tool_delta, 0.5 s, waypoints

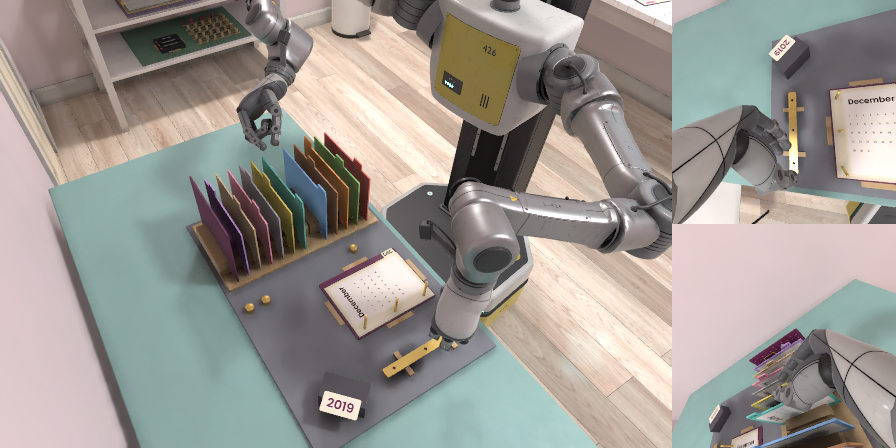R -131 647 796, 31 38 -87, -93 30 -21, 1, tips 17 38 134, 17 63 135, 7 47 80, -11 43 71. L 203 759 471, 24 83 50, 34 -56 76, 32, tips 15 -27 134, 25 -75 135, 7 -75 135, -11 -44 71. Base. Camera 853, 0 75 67, 100 -1 0

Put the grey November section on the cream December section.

R457584461514476460501t501501500m500500500r500500500 L500500500500500500501t500500500i500500500m500499500r500500500 B500500500
